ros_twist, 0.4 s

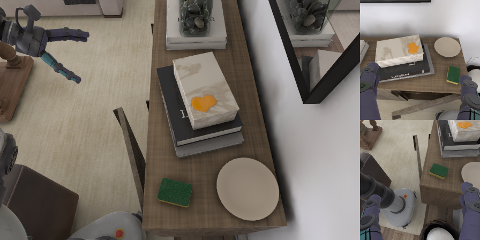R 299 -48 356, -20 71 -68, 95 30 3, 83, tips 0 -50 96, 8 49 97, -8 49 97. L 161 369 407, 81 10 -58, 5 -99 -10, 83, tips 0 50 96, 8 -49 97, -8 -49 97. Camera 361 59 723, -2 49 -87, 100 2 -1

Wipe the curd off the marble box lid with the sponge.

right_twist: {linear: {x: -0.001, y: 0.001, z: -0.068}, angular: {x: 0.00, y: 0.00, z: 0.00}}
right_gripper: {position: 0.083}
right_thumb: {thumb_x: 0.000, thumb_y: 0.000, thumb_z: 0.000}
right_index: {index_x: 0.000, index_y: 0.000, index_z: 0.000}
right_middle: {middle_x: 0.000, middle_y: 0.000, middle_z: 0.000}
left_twist: {linear: {x: 0.000, y: -0.002, z: -0.067}, angular: {x: 0.00, y: 0.00, z: 0.00}}
left_gripper: {position: 0.083}
left_thumb: {thumb_x: 0.000, thumb_y: 0.000, thumb_z: 0.000}
left_index: {index_x: 0.000, index_y: 0.000, index_z: 0.000}
left_middle: {middle_x: 0.000, middle_y: 0.000, middle_z: 0.000}
